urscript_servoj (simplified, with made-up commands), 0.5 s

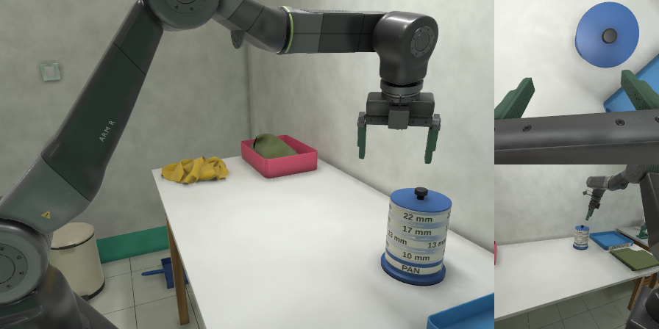R joints 28 47 45 11 78 -48, 650 -336 289, 23 8 -97, 33 -94 0, 110. Torso joints 475. Base. Camera -54 -565 520, 71 62 -33, 64 -76 -5
servoj([0.4820, 0.8270, 0.7834, 0.1840, 1.3661, -0.8401])
rq_move(1)
set_torso([0.475])
set_base([0.000, 0.000, 0.0000])

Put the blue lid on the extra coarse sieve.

halt
